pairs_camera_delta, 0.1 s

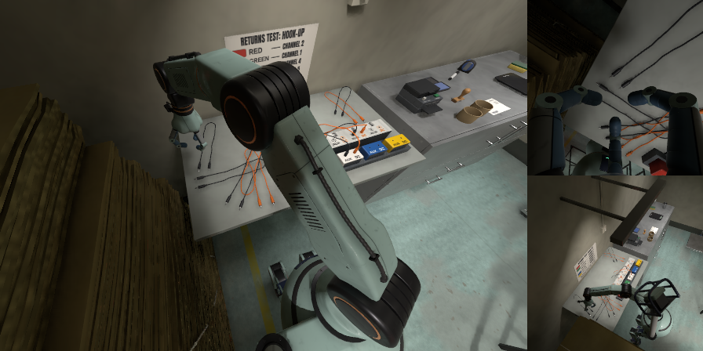R -265 -116 664, -12 58 81, 91 -26 32, 40, tips 0 -28 133, 24 14 133, -24 14 133. Base. Camera 1503, 0 -53 -85

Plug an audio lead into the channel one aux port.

position x=-7 y=+14 z=+26 rotation rx=+1.3 ry=+7.3 rz=+4.5 grip=+1 thumb thumb_x=+0 thumb_y=+0 thumb_z=+0 index index_x=+0 index_y=+0 index_z=+0 middle middle_x=+0 middle_y=+0 middle_z=+0 | base forward=+0 left=+0 turn_left=+0.0
